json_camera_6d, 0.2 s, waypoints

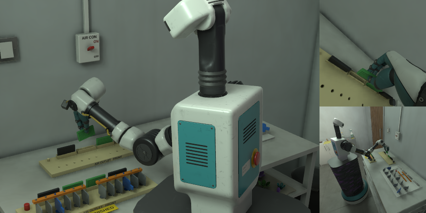R -284 85 1780, 10 88 47, -58 -33 74, 3, tips 14 36 124, 23 54 126, 5 54 125, -10 43 56, -22 42 51. Base. Camera 822, 2 -94 -35
{"arm": {"position": [-0.284, 0.085, 1.780], "rotation": [-0.809, 0.341, -0.479, -0.580, -0.331, 0.744], "gripper": 0.003, "thumb": [0.014, 0.036, 0.124], "index": [0.023, 0.054, 0.126], "middle": [0.005, 0.054, 0.125], "ring": [-0.010, 0.043, 0.056], "little": [-0.022, 0.042, 0.051]}, "base": [0.000, 0.000, 0.000]}

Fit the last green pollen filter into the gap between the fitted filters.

{"arm": {"position": [-0.287, 0.120, 1.793], "rotation": [-0.809, 0.341, -0.479, -0.580, -0.331, 0.745], "gripper": 0.000, "thumb": [0.015, 0.053, 0.118], "index": [0.022, 0.045, 0.122], "middle": [0.005, 0.046, 0.121], "ring": [-0.010, 0.043, 0.056], "little": [-0.022, 0.042, 0.051]}, "base": [0.000, 0.000, 0.000]}
